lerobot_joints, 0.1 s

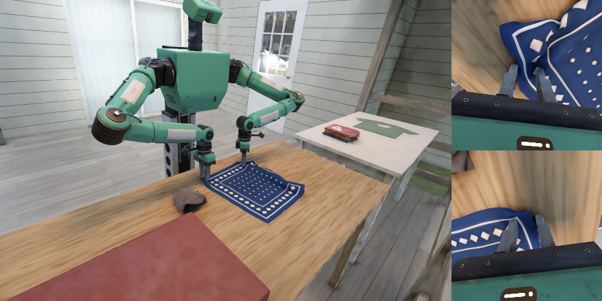R joints 69 44 -108 129 -129 77 4, 380 -157 822, 10 0 -99, -99 1 -10, 30. L joints 69 34 -106 126 -127 80 146, 380 100 823, 9 0 -100, 74 -67 7, 30. Torso joints 682. Base. Camera 1084 -690 1391, -66 61 -44, 65 75 7
{"right_j1.pos": 69.3, "right_j2.pos": 43.9, "right_j3.pos": -107.6, "right_j4.pos": 129.2, "right_j5.pos": -128.8, "right_j6.pos": 76.6, "right_j7.pos": 3.8, "right_grip.pos": 27, "left_j1.pos": 68.6, "left_j2.pos": 34.4, "left_j3.pos": -105.9, "left_j4.pos": 125.9, "left_j5.pos": -126.7, "left_j6.pos": 80.0, "left_j7.pos": 145.8, "left_grip.pos": 27, "t1.pos": 681.7, "forward.pos": 0.0, "left.pos": 0.0, "turn_left.pos": 0.0}

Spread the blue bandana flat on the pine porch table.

{"right_j1.pos": 69.9, "right_j2.pos": 44.1, "right_j3.pos": -107.1, "right_j4.pos": 129.7, "right_j5.pos": -127.5, "right_j6.pos": 76.9, "right_j7.pos": 3.5, "right_grip.pos": 27, "left_j1.pos": 69.1, "left_j2.pos": 34.5, "left_j3.pos": -105.3, "left_j4.pos": 126.5, "left_j5.pos": -125.7, "left_j6.pos": 80.4, "left_j7.pos": 145.8, "left_grip.pos": 27, "t1.pos": 681.9, "forward.pos": 0.0, "left.pos": 0.0, "turn_left.pos": 0.0}
